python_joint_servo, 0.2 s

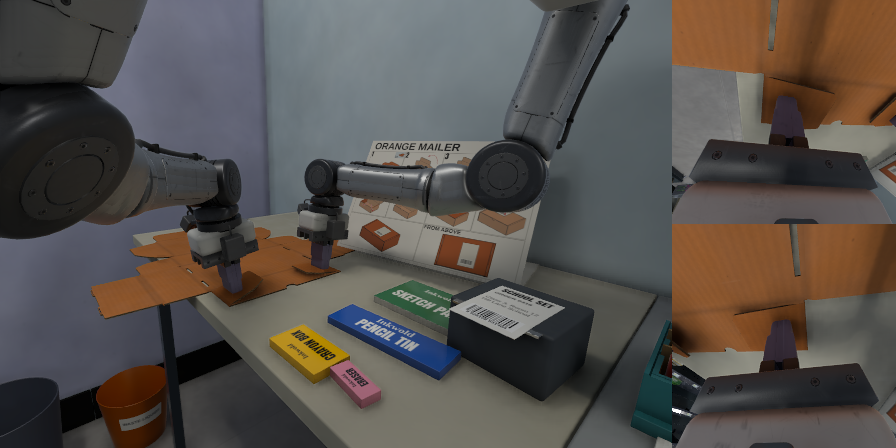R joints 6 -10 -10 84 -2 -90 13, 428 -77 18, 0 13 -99, -4 -99 -13, 0. L joints 26 24 -57 86 40 -78 44, 436 116 24, -1 -13 -99, -5 -99 13, 0. Torso joints 496. Base. Camera -85 368 260, 70 -67 -23, -69 -72 1
right.servo_j([0.099, -0.175, -0.172, 1.473, -0.032, -1.574, 0.231])
right.gripper.move(0.000)
left.servo_j([0.449, 0.418, -0.991, 1.497, 0.697, -1.353, 0.768])
left.gripper.move(0.000)
torso.move(0.496)
base.move(0.000, 0.000, 0.000)

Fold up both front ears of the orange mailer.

right.servo_j([0.099, -0.172, -0.171, 1.473, -0.032, -1.572, 0.229])
right.gripper.move(0.001)
left.servo_j([0.447, 0.412, -0.995, 1.476, 0.687, -1.339, 0.763])
